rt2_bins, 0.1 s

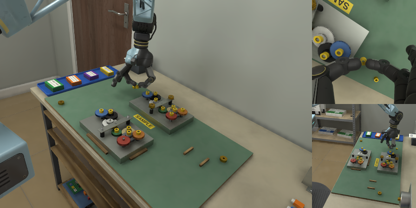R 795 143 88, -10 -3 -99, -31 95 0, 7, tips 0 -17 158, 30 98 175, 0 13 160, -30 101 174. Camera 47 -420 596, 72 44 -54, 57 -82 10

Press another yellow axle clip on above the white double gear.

0 110 123 131 128 128 143 255 128 128 128 128 128 128 128 128 128 128 127 128
